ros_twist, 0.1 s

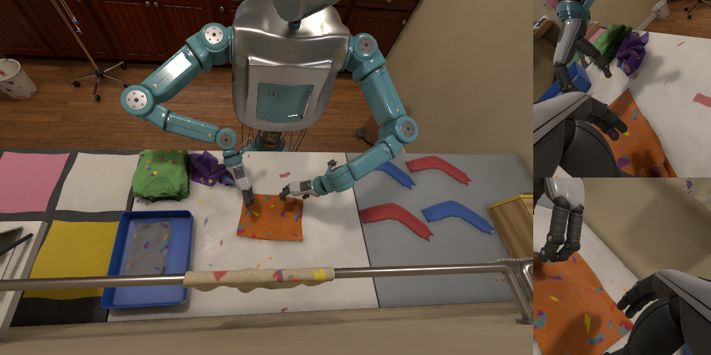R 462 -135 88, 18 12 -98, 94 28 21, 62, tips 15 8 125, 21 85 125, 4 85 125. L 464 47 74, 0 -1 -100, 3 100 -1, 61, tips 15 -9 124, 21 -85 126, 4 -85 126. Base. Camera 799 -144 905, -45 9 -89, 3 100 9

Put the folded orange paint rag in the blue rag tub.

right_twist: {linear: {x: 0.084, y: 0.017, z: 0.004}, angular: {x: -0.25, y: 0.11, z: 0.65}}
right_gripper: {position: 0.062}
right_thumb: {thumb_x: 0.000, thumb_y: 0.000, thumb_z: 0.000}
right_index: {index_x: 0.000, index_y: 0.000, index_z: 0.000}
right_middle: {middle_x: 0.000, middle_y: 0.000, middle_z: 0.000}
left_twist: {linear: {x: -0.001, y: -0.042, z: 0.003}, angular: {x: 0.00, y: 0.00, z: 0.00}}
left_gripper: {position: 0.062}
left_thumb: {thumb_x: 0.000, thumb_y: 0.000, thumb_z: 0.000}
left_index: {index_x: 0.000, index_y: 0.000, index_z: 0.000}
left_middle: {middle_x: 0.000, middle_y: 0.000, middle_z: 0.000}
cmd_vel: {linear: {x: 0.000, y: 0.000}, angular: {z: 0.00}}
